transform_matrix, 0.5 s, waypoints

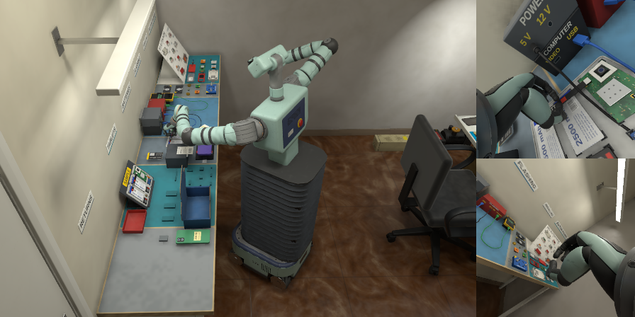R 428 -401 271, 56 -5 -83, 82 16 55, 0, tips 15 30 90, 15 49 92, 6 37 63. L 638 135 10, -7 -6 -100, -84 -54 9, 2, tips 15 -27 91, 16 -45 91, 6 -38 53. Base. Camera -689 1437 1450, 41 -62 -66, -84 -55 0
right matrix: -0.109 0.821 0.560 0.428 0.985 0.164 -0.048 -0.401 -0.131 0.547 -0.827 0.271; gripper: 0.000; thumb: 0.015 0.030 0.090; index: 0.015 0.049 0.092; middle: 0.006 0.037 0.063
left matrix: 0.539 -0.839 -0.071 0.638 -0.842 -0.536 -0.064 0.135 0.016 0.095 -0.995 0.010; gripper: 0.002; thumb: 0.015 -0.027 0.091; index: 0.016 -0.045 0.091; middle: 0.006 -0.038 0.053
base: 0.000 0.000 0.000

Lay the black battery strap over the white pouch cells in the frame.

right matrix: -0.110 0.821 0.560 0.428 0.985 0.165 -0.049 -0.401 -0.132 0.546 -0.827 0.271; thumb: 0.015 0.030 0.091; index: 0.016 0.050 0.091
left matrix: 0.561 -0.825 -0.070 0.636 -0.828 -0.558 -0.065 0.137 0.015 0.095 -0.995 0.010; gripper: 0.000; thumb: 0.015 -0.032 0.089; index: 0.017 -0.042 0.090; middle: 0.006 -0.038 0.052
